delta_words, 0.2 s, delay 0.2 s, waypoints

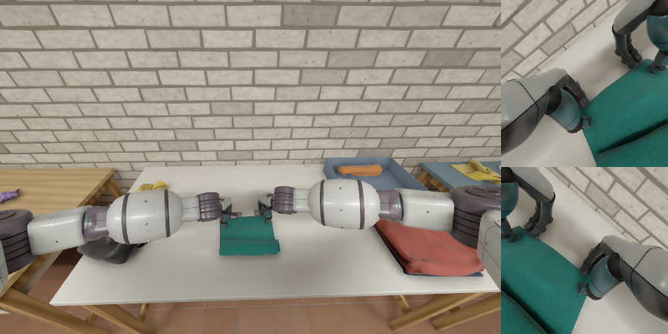R 67 681 507, 0 100 -2, -24 2 97, 26, tips 21 37 152, 30 83 154, 6 83 154. L -109 681 486, 0 100 -2, -4 -2 -100, 27, tips 21 -36 153, 30 -83 154, 6 -81 154. Base. Head 0 38. Camera 1502, 0 61 79, 100 0 0

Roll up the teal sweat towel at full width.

R down 4 away 1 tipaway 1 close 23t501515497i500491498m500494499 L left 1 down 4 away 1 tipaway 0 close 24t502486497i500509499m500506499 B500500500
